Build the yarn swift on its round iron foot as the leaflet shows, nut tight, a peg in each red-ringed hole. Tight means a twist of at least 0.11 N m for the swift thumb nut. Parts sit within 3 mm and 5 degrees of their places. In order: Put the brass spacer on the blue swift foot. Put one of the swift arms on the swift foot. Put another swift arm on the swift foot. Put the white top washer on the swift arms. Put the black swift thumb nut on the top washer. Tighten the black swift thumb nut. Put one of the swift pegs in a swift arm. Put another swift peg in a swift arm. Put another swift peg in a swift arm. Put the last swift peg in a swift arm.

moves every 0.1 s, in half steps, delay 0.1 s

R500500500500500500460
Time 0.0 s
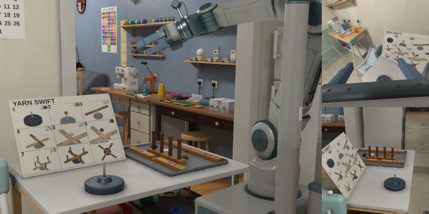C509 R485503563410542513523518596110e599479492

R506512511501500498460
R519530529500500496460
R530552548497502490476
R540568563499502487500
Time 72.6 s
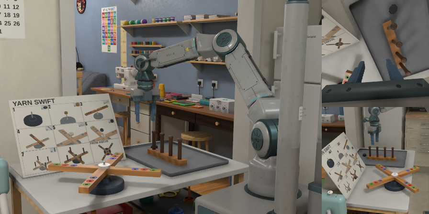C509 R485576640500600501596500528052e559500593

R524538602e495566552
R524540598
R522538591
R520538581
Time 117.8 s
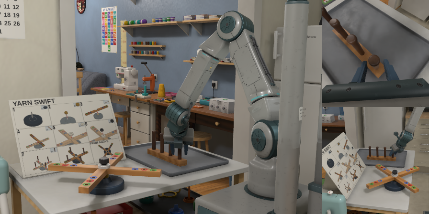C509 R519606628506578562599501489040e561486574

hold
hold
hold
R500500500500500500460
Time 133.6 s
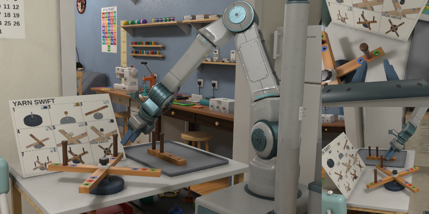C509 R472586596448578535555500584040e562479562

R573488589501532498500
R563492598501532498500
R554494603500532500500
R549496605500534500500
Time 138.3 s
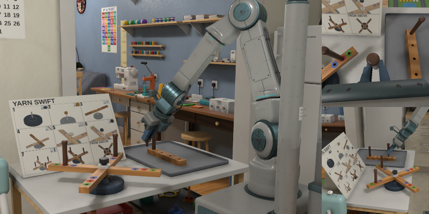C509 R485586605457578545572500570015e567476555

R460486394498474499500
R459488396498474499500
R457490395500474500500
R455490396500474500500
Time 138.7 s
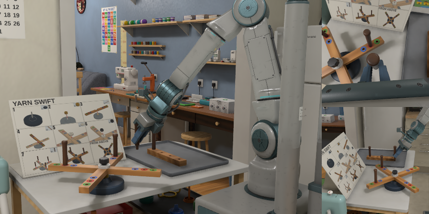C509 R477583583450579536558500582015e567474547

R452492397497476501500e487502499
R447494400497476501500
R446498403500476500500
R442500402500476500500
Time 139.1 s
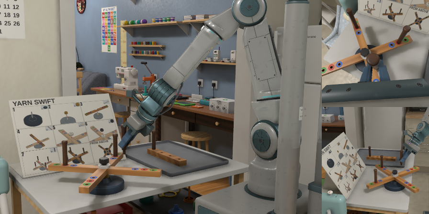C509 R467582561444579526542500591015e564474546

R442506406500478500500
R444510413499480502500
R448516424499482502500
R455522435500486500500
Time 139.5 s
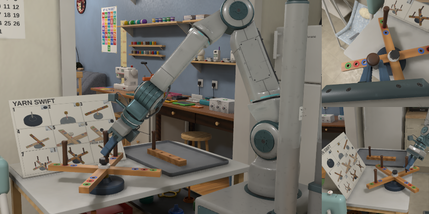C509 R455583541441579517527500596015e554478550

R465524447500488500500
R473524459499490502500
R485518473
R494510487
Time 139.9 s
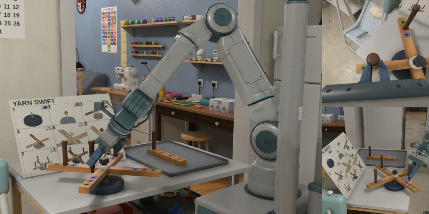C509 R448588529439579511518500598015e543484552

hold
hold
hold
R500502500
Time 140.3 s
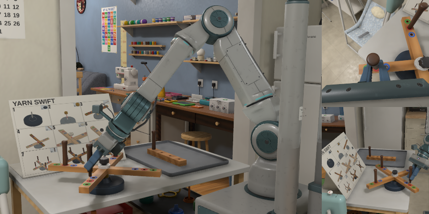C509 R447589528439578511518500598015e541485553

R502506501
R501510503
R499510502
R500510500
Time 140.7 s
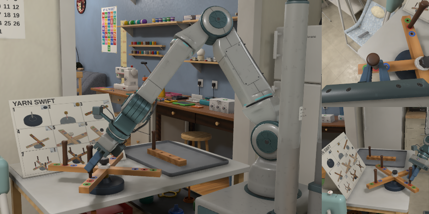C509 R447591528439578511518500598015e540485553

R501510498
R500510500
R500510500
R500510500
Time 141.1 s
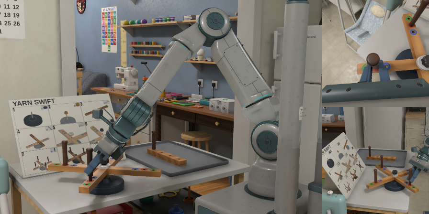C509 R447593528439578511518500598015e539486554

R502510501
R500510500
R500510500
R500510500
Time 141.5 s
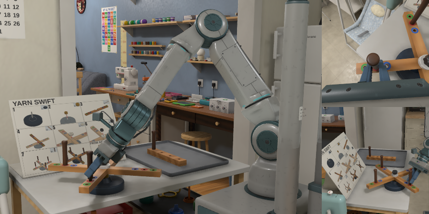C509 R447595528439578511518500598015e537487555

R502510501
R502508501
hold
hold
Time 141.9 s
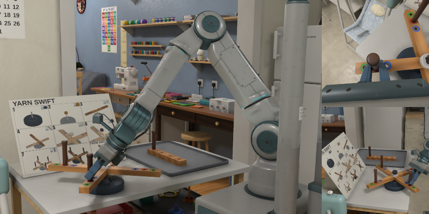C509 R447597528439578511518500598015e536488555

hold
R499500502500500500525
hold
hold
hold
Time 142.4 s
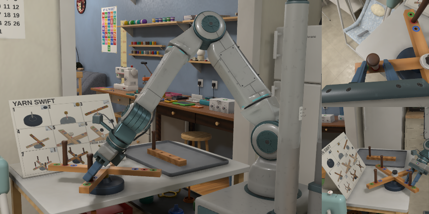C509 R447597528439578511518500598040e535489555

R510488497
R526466495e540472486
R547448506e570456476
R564446528
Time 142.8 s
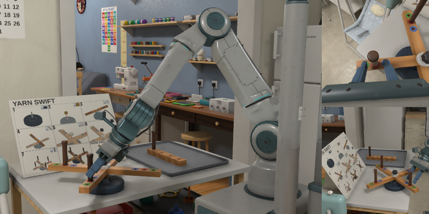C509 R450592528439578511518500598040e539486554

R570456556501502498500
R566470578501506498500
R556480593498512499500
R548486603498518499500
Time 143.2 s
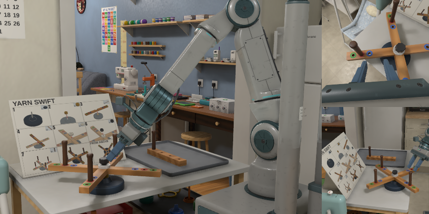C509 R465583543439578513522500598040e562475544

R542488607500522500500
R537492607501524498500
R534492610501524498500
R529492612500526500500
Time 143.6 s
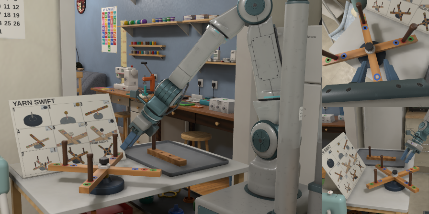C509 R472581563442579522535500593040e568473542

R527492612502526501500
R525494611502526501500
R522494612500528500500
R522496614500530500500
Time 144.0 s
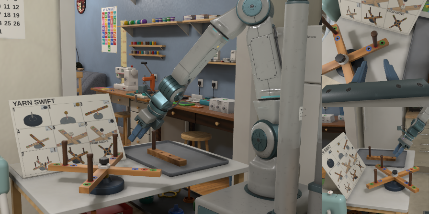C509 R478580586447578532552500585040e569473545

R522496614500528500500
R520496613501528498500
R520496613500528500500e500516556
R520496613502528501500e500518556
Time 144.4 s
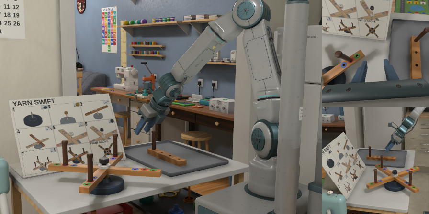C509 R482580610455579542569500573040e569476554

R522498612502528501500e496520554
R522500612500526500500e494524554
R521504609500526500500e494526554
R524506608502524501500
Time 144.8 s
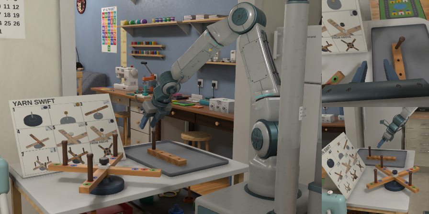C509 R487580634464579550582501558040e568480566

R524508598503520499500
R524510587501518498500
R521510573500516500500
R520512559502512501500
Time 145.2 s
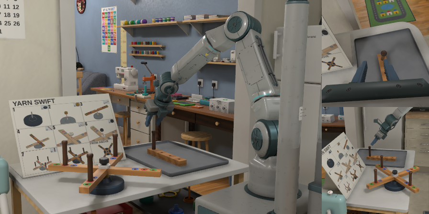C509 R491582654472579555589500545040e567486577

R514510540502508501500
R506506517
R502500505
hold
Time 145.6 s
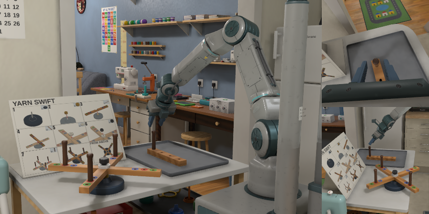C509 R494584661475579556591500541040e567489582

hold
R494524510
R491552518
R490572520
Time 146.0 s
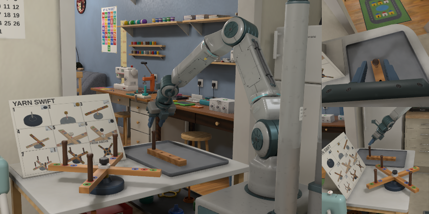C509 R493588663475579557591500541040e564492585

R495574513
R498568506
R499562504
R499548502
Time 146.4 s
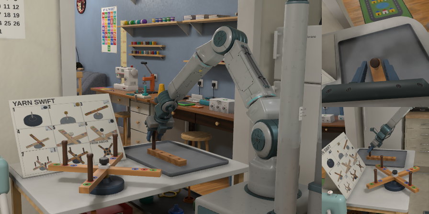C509 R492602665475579556591500541040e559497589

R500536500
R501518498
R501508498
hold
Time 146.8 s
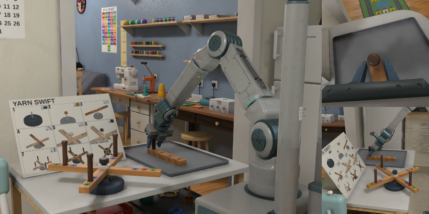C509 R492608665475578557591500541040e555500591

hold
R500500500500500500460
hold
hold
hold
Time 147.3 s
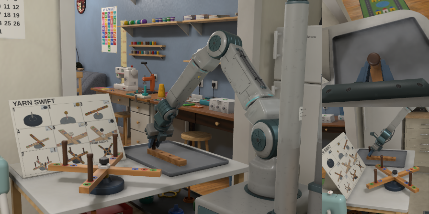C509 R492608665475578557591500541015e555500591

hold
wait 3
R500486500
R500462500
R500444483
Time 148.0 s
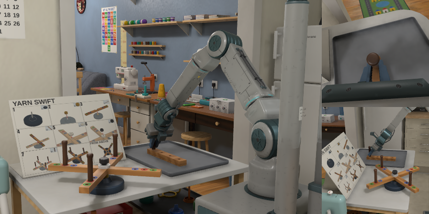C509 R492606665475578557591500541015e556499590

R499438454500502500500
R496446423500504500500
R494460405500504500500
R494474396500504500500
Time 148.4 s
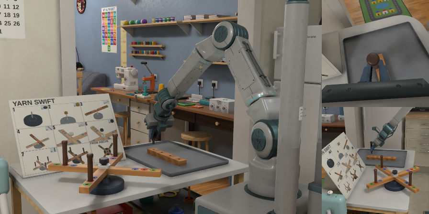C509 R492595656475578557592500540015e558491582

R494482395498506499500
R495484393498506499500
R495488393500506500500
R495490393500506500500
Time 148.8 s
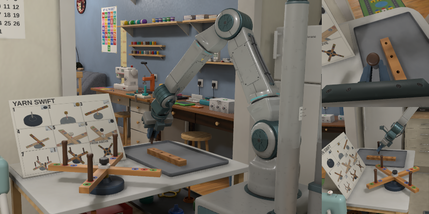C509 R490590631477578558593500536015e558482565

R493490392
R495490393498506499500
R495492393500506500500
R495494393501506498500
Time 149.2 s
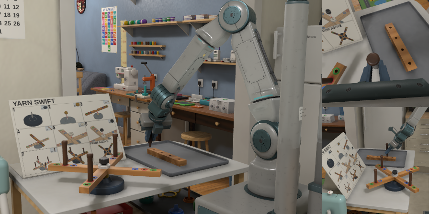C509 R489588611479578559594501533015e559478556

R493494392501506498500e500492468
R495494393
R495496393498504499500
R494498396498504499500
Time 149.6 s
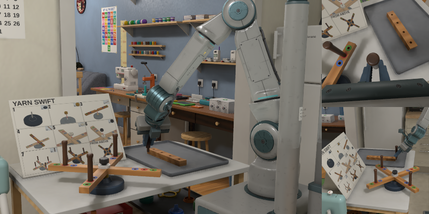C509 R488587589482578560596500529015e559476548

R493500403500506500500
R496504412
R496506423
R497510437498502499500
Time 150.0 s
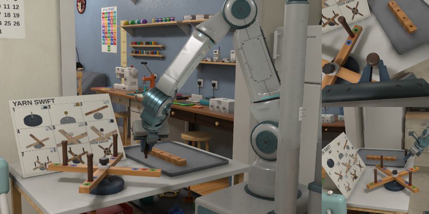C509 R488587568484578560596500526015e556476543

R496514449
R498512467500502500500
hold
R499502497
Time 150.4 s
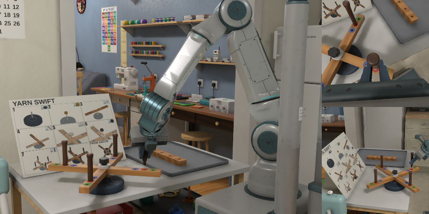C509 R487589557484578560597500525015e551478542

hold
R500500500
R500500500
R499504502
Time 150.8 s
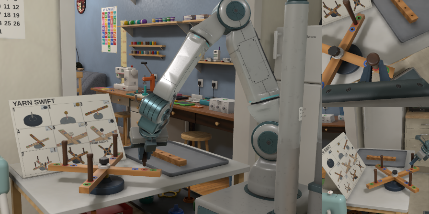C509 R487590556485578560597500525015e551478542

R499508504
R499510504
R499510502
R500510500
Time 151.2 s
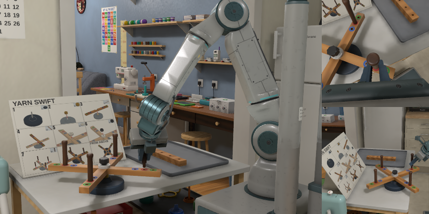C509 R487591557485578560597500525015e549479543

R500510500
R500510500
R500510500
R500510500
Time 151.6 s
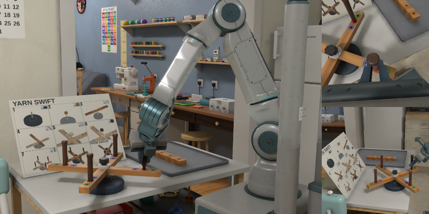C509 R487593557485578560597500525015e548479544

R502510501
R502512501
R500510500
R500510500
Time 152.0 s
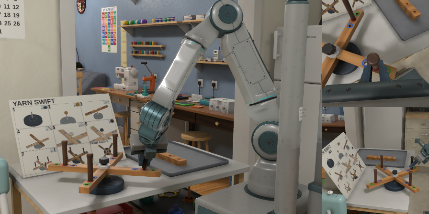C509 R487595557485578560597500525015e546480544

R500508500
hold
hold
hold
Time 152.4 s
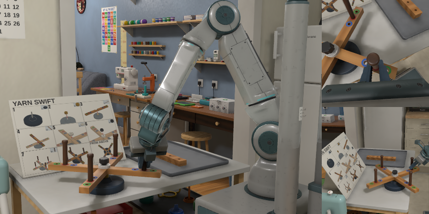C509 R487597557485578560597500525015e544481545

R500500500500500500540
R500500500500500500540
R500500500500500500540
R500500500500500500540
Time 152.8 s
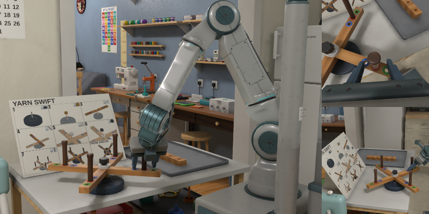C509 R487597557485578560597500525055e544481545

R500500500500500500540
R500500500500500500516
hold
hold
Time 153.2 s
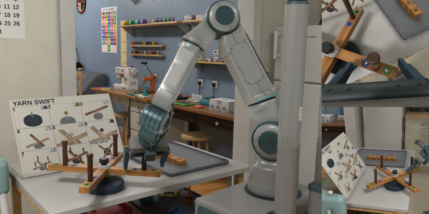C509 R487597557485578560597500525110e544481545

R503488493
R506470479
R502444468498494499500
R489422468494484498500
R472410478493474497500
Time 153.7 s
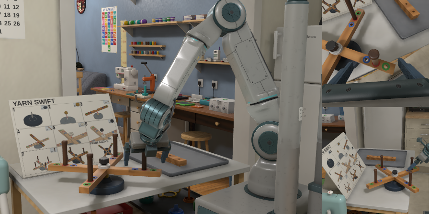C509 R487591553484579560596500526110e549478542

R457410489491466496500
R445422498491466496500
R437436501493468497500
R434452504493470497500
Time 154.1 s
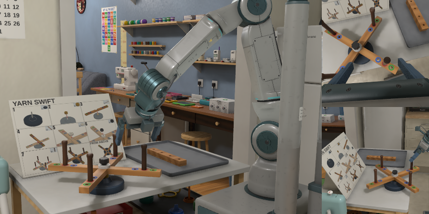C509 R479573550474582550589500547110e564473535

R438464506495474496500
R446472507495480496500
R458476503496486499500
R473482502498490499500
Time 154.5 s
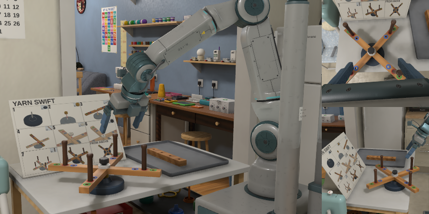C509 R465564551467586540578500563110e562474539

R489490500
hold
R500500500
hold
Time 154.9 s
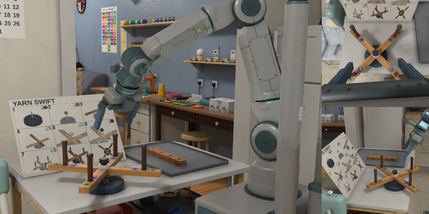C509 R463562551466586539575500566110e561474540

hold
hold
hold
hold
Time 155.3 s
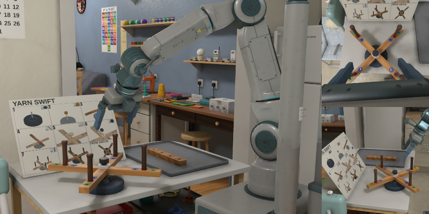C509 R463562551466586539576500566110e561474540

hold
hold
hold
hold
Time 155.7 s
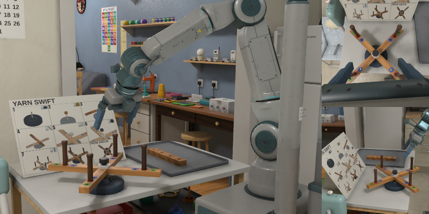C509 R463562551466586539576500566110e561474540

done
